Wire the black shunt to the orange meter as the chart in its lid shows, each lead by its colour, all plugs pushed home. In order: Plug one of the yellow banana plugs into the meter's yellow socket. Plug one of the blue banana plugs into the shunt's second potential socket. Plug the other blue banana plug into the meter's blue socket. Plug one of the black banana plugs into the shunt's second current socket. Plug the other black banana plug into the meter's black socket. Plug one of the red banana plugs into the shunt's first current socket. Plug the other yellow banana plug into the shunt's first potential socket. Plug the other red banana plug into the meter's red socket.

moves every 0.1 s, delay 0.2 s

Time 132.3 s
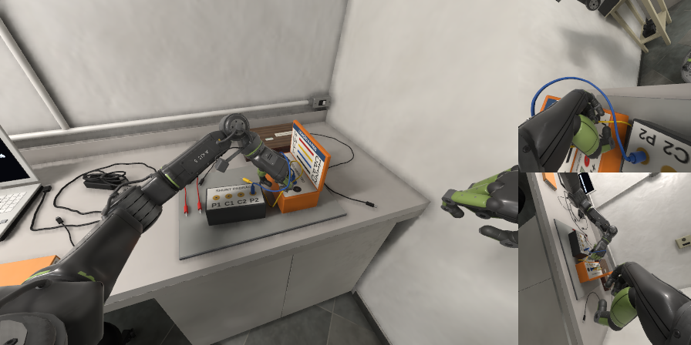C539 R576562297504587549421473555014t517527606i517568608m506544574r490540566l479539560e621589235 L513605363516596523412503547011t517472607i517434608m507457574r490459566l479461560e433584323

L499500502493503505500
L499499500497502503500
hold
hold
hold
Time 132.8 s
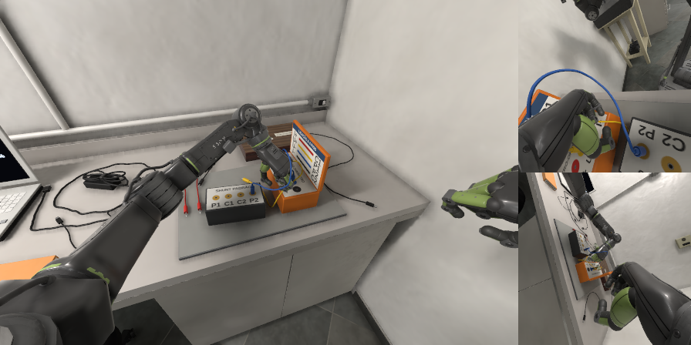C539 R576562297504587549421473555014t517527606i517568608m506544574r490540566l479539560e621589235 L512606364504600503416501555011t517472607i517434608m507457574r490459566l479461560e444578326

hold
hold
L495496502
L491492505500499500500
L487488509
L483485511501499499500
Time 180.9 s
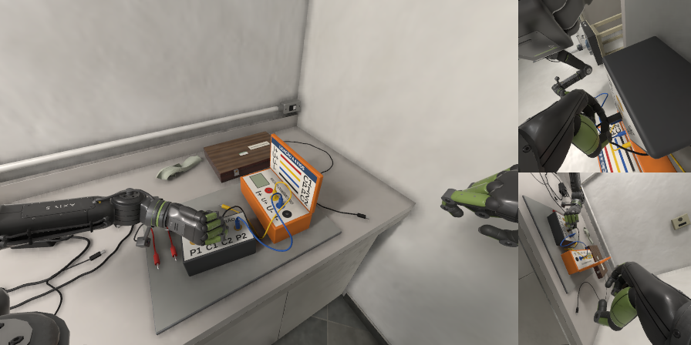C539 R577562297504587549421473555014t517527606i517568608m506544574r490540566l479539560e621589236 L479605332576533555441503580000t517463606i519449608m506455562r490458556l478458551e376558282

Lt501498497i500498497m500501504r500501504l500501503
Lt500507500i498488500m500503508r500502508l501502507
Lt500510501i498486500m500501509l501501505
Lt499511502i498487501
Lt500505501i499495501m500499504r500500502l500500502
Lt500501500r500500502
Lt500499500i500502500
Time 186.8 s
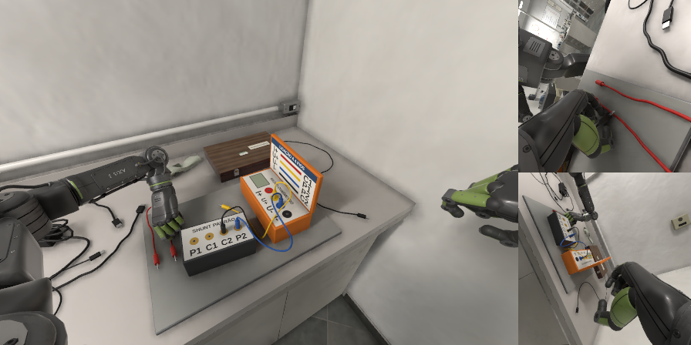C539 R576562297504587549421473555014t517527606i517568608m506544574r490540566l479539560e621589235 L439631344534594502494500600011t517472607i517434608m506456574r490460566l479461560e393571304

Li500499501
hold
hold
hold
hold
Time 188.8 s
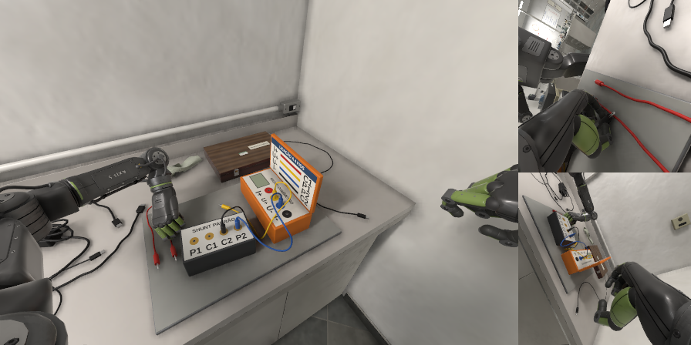C539 R577562297504587549421473555014t517527606i517568608m506544574r490540566l479539560e621589236 L439632344534594502494500600002t518466606i518442607m506456573r490460565l479461559e393571304

Lt501492496m500500497l501499498
Li501509495m500500497r500500497l500500498
hold
L499496499t501494498i501507497m500500497r500499497l500500498
L500491500500499500500t500495498i501506497m500500497l500499498
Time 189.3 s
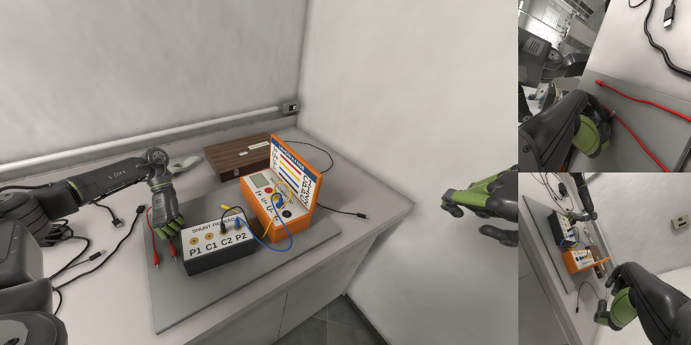C539 R576562297504587549421473555014t517527606i517568608m506544574r490540566l479539560e621589236 L439631344534594502494500600000t518465605i519442608m506456568r490460560l479460554e392571304

L502488504501490500500t500497499i500505498
L503489507501480500500t500499500i500503499m500499499r499499499l500499499
L504493509500474500500m500499501r499499501l500499501
L505497510500472500500m500500503l500500502
L505499511499471502500r500500502
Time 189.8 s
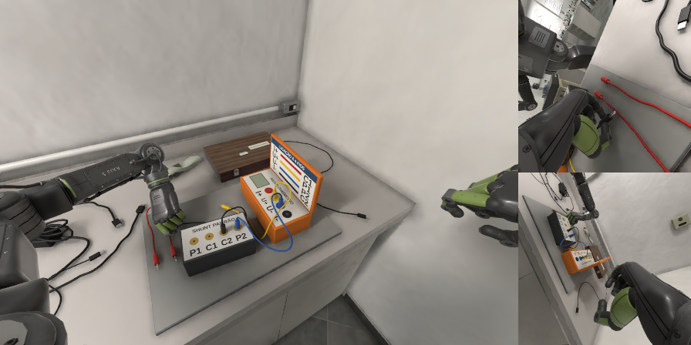C539 R576562297504587549421473555014t517527606i517568608m506544574r490540566l479539560e621589235 L439628345533594506484499599001t518465606i518442608m507456564r490459557l479460552e391570302

L505499511496472505500
L505499509490477510500
L505499508484482514500
L505500507481485517500
L504501506480486518500
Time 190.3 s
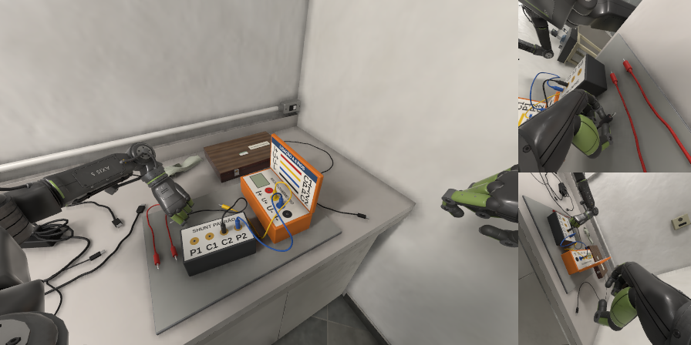C539 R577562297504587549421473555014t517527606i517568608m506544574r490540566l479539560e622589236 L441627352518597513434502575002t518466607i518442608m507456567r490459559l478459554e390569301

L503501506480487517500
L503501505481487517500
L502504504483489515500
L502508503487491511500
L501509501493495506500
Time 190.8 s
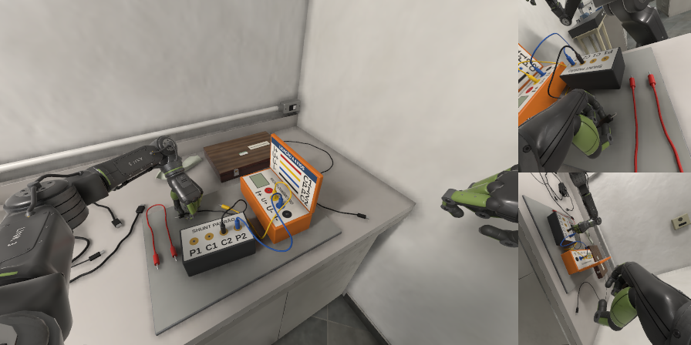C539 R576562297504587549421473555014t517527606i517568608m506544574r490540566l479539560e621589235 L442628355491598480417504555002t518466607i518442608m507456567r490459559l478459554e405573314

L500507500
hold
L500501499
hold
hold
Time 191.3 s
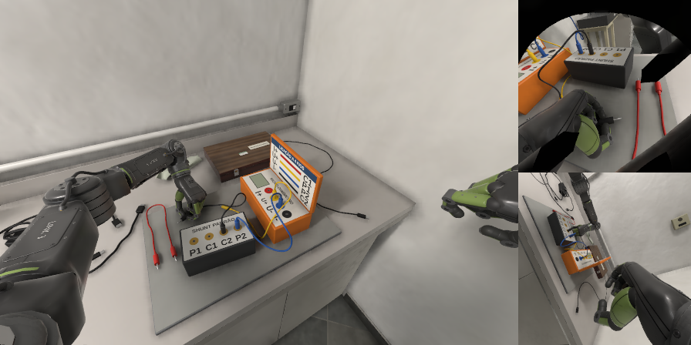C539 R576562297504587549421473555014t517527606i517568608m506544574r490540566l479539560e621589235 L442632356481591462411500546002t518466606i519443608m507456567r490459559l478459554e413575318

hold
Lt500491496i501507497m500500501r500500501l501500501
L500500500t502483491i503514492
L502493502t503477484i505520486m500500499r500499499l500500499
L504483504502499499500t503477485i505521485m500500497r500499497l500500498
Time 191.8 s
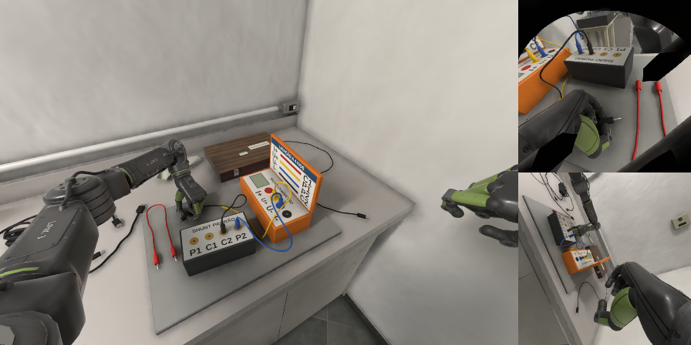C539 R576562297504587549421473555014t517527606i517568608m506544574r490540566l479539560e621589236 L442632356481591463411500546001t518466606i519443608m507456567r490459560l478459554e413575318

L508468507508494494500t502479487i504520486
L512455508514488488500t501483490i503517489m500500497r500499497l500499498
L516452506518485483500t501486491i503515491m500499498
L519456503521485482500t502483489i503517489
L523460501522485481500t502481487i503519487
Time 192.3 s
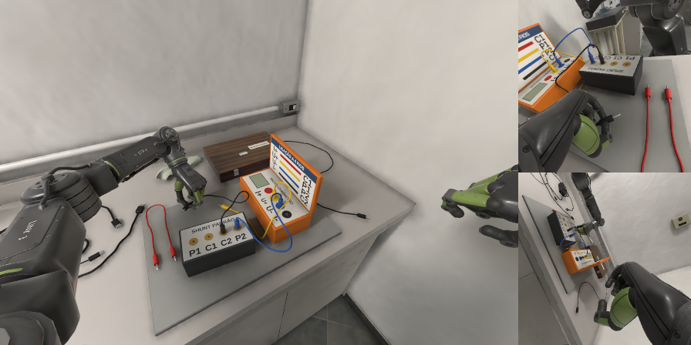C539 R576562297504587549421473555014t517527606i517568608m506544574r490540566l479539560e621589235 L445622358489594469408502540000t518464606i519443608m507456565r490458558l478459553e406570315

L527464500521486480500t502479486i504520486
L530468498522487480500t503478485i505521485
L532472496523487481500
L535476493524488481500
L537479491525490481500
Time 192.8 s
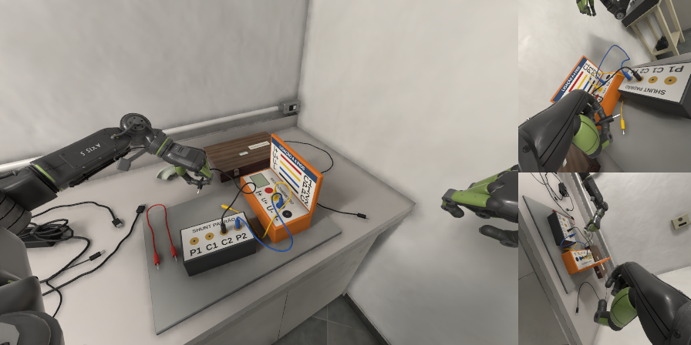C539 R577562297504587549421473555014t517527606i517568608m506544574r490540566l479539560e621589235 L461599362528595514405526517000t518464606i519443608m507455563r490457556l478458551e387565299

L540483490526491482500
L544488488527492484500
L549492486529492488500
L551495485528493492500e513509520
L541495487521495497500e516498525
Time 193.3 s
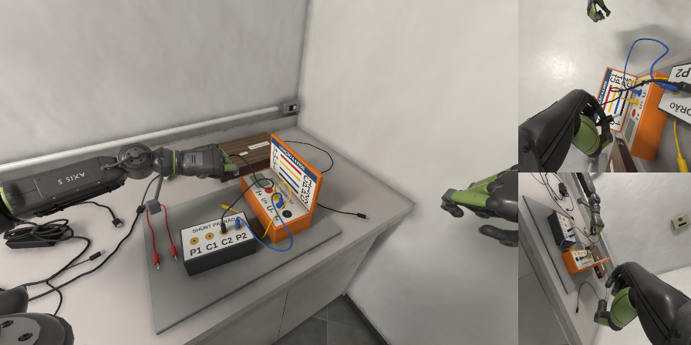C539 R577562297504587549421473555014t517527606i517568608m506544574r490540566l479539560e621589236 L482587360548564560414548517000t518464606i518443608m507455563r490457556l478458551e381563290

L527499491513495503500t502480487i504519487l500500499
L520502492509495505500t501484490i503516490m500499499r500499499
L518504492507496506500t501488493i503512493m500499498l500499499
L518503493507496506500t501490494i502511494m500500499
L522503493507494508500
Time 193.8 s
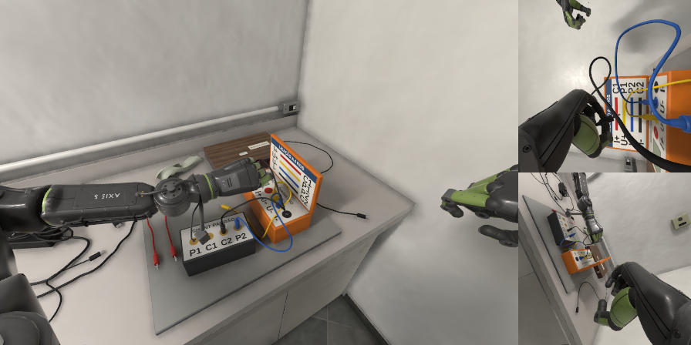C539 R576562297504587549421473555014t517527606i517568608m506544574r490540566l479539560e621589235 L501586355541539582413543524000t518464606i519443608m507455563r490457556l478458551e388563301

L528506491504489516500l501500500e545482540
L531511489501485522500t501487493i501512492m500500501e562477547
L528516488499486520500t501484491i501515490r500501500e564485540
L522515489498490514500t501482489i502517489
L512511492t501484491i503515491
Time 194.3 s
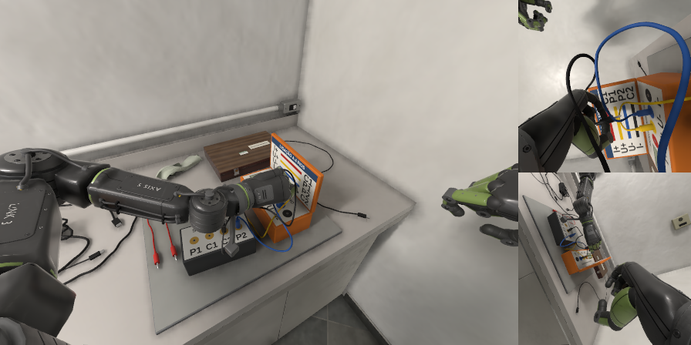C539 R577561297504587549421473555014t517527606i517568608m506544574r490540566l479539560e622589236 L514590351517539590402517511001t519465606i520443608m507455562r490456555l478458550e408556318

L504506495500498501500t501487493i503513493r499500500
L500502498t501489494i502511494
hold
hold
hold
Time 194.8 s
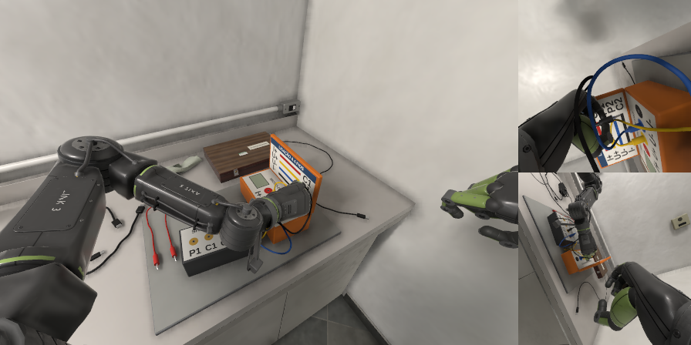C539 R576562297504587549421473555014t517527606i517568608m506544574r490540566l479539560e621589235 L520597348503542591400505502001t518465606i518443608m507455563r490457555l478458550e423557326

hold
hold
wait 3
L498500499
L497500500
hold
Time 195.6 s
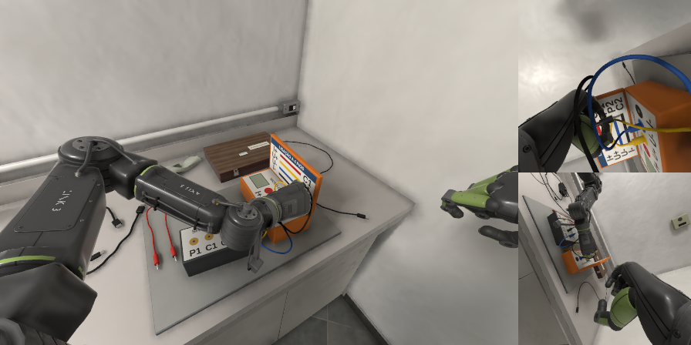C539 R576562297504587549421473555014t517527606i517568608m506544574r490540566l479539560e621589235 L520597348504542591400505502001t518465606i518443608m507455563r490457555l478458550e423557326

hold
hold
hold
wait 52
L499507497502501503500
L499515496504503506500
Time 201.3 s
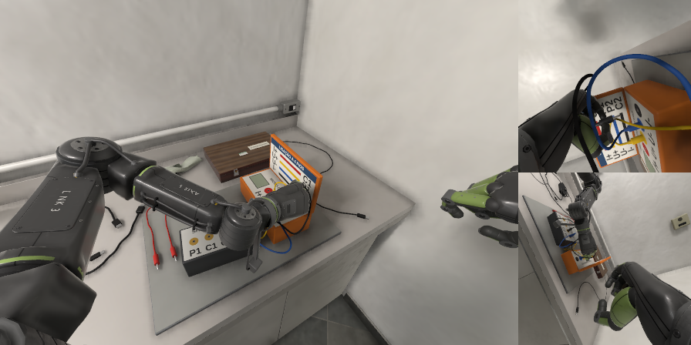C539 R576562297504587549421473555014t517527606i517568608m506544574r490540566l479539560e621589235 L519597348504542591400505502001t518465606i518443608m507455563r490457555l478458550e423557325

L500517497504502505500
L500514499
L499508499
hold
hold
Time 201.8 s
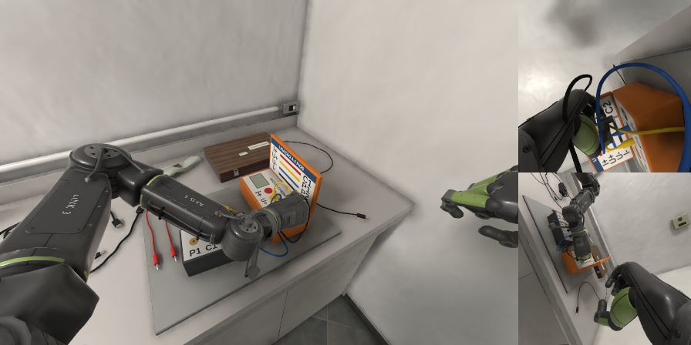C539 R576562297504587549421473555014t517527606i517568608m506544574r490540566l479539560e621589235 L519604347503538593400498504001t518465606i518443608m507455563r490457555l478458550e425561326

hold
hold
L499501500502499496500
L498503500503498494500e498511499
L498503500502499496500
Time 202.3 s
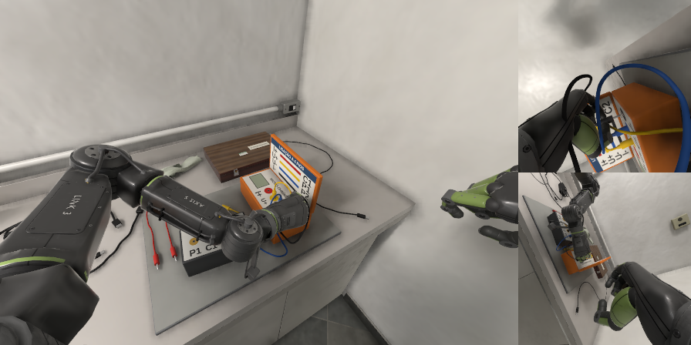C539 R576562297504587549421473555014t517527606i517568608m506544574r490540566l479539560e621589235 L519605347504537593400499504001t518465606i518443608m507455563r490457555l478458550e425561326

L498502499501500498500
L499502499
L499502499
hold
L499501499
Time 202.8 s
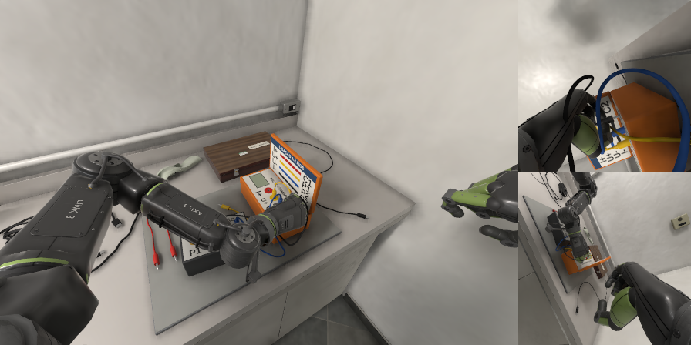C539 R576562297504587549421473555014t517527606i517568608m506544574r490540566l479539560e621589235 L519606347504535594400505503001t518465606i518443608m507455563r490457555l478458550e424565325

hold
hold
Lt501486493i503514492
Lt502484491i504516490l500501501
L499499499t502482489i504517488
Lt503480487i505519486
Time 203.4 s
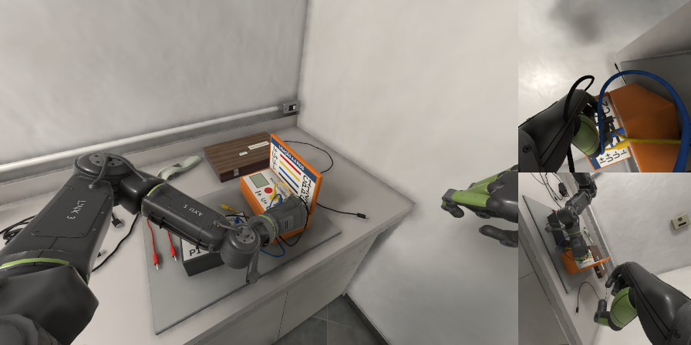C539 R576562297504587549421473555014t517527606i517568608m506544574r490540566l479539560e621589235 L519607347504535594400505503001t518465606i518443608m507455563r490457555l478458550e424565325

Lt503477484i505522483
L499501499500500498500t502480488i504519487l501499500
L498503499499500496500t502484491i504515490m500500499r500499499l500499499
L497505499499500496500t502487493i503513492
L498506500499500497500t502485492i503515491
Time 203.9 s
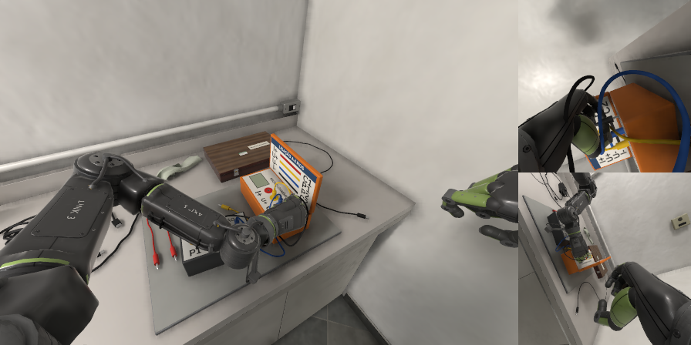C539 R576562297504587549421473555014t517527606i517568608m506544574r490540566l479539560e621589235 L519607347505535594400506503000t518464606i519444608m507455563r489457556l478458551e424566325

L498507500499500498500t503483490i504517489
L499506500t503480488i504519487m500500501r500500501l501500501
L499507499t504479486i505521485
L498508499t504477484i505522483e502500501
L498509499e501500501
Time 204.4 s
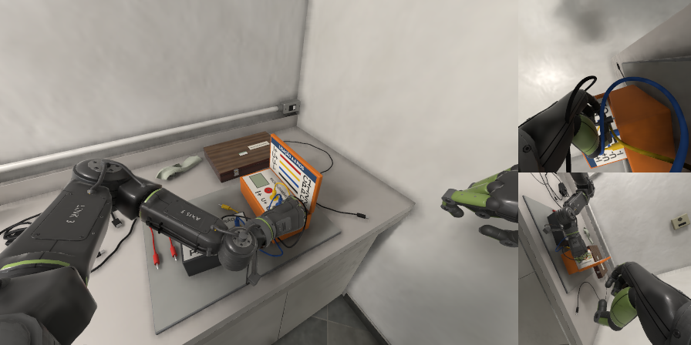C539 R576562297504587549421473555014t517527606i517568608m506544574r490540566l479539560e621589236 L519608348507536593401511503000t517464606i518443608m507455562r490456555l477458550e422568324

L498511499e502506499
L498512499
L498512499
hold
hold
